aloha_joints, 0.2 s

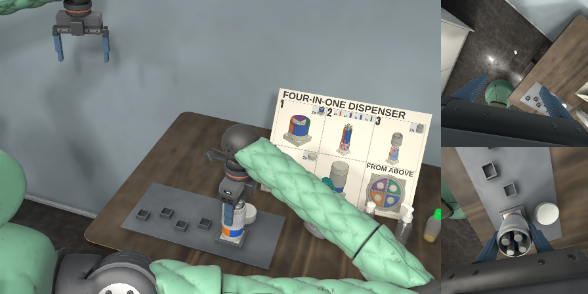R joints -36 82 48 139 94 -102 163, 447 -471 845, 1 0 -100, 88 -48 0, 59. L joints 115 17 -92 81 -67 98 -115, 794 -74 1095, 0 0 -100, 0 -100 0, 110. Torso joints 450. Camera -445 -336 1661, 82 -8 -57, -6 -100 5
[2.008, 0.293, -1.613, 1.413, -1.172, 1.714, -2.000, 1.00, -0.630, 1.438, 0.838, 2.426, 1.643, -1.777, 2.840, 0.53, 0.450]

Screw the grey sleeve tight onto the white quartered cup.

[2.008, 0.293, -1.613, 1.413, -1.172, 1.714, -2.000, 1.00, -0.631, 1.437, 0.837, 2.427, 1.642, -1.777, 2.840, 0.65, 0.450]
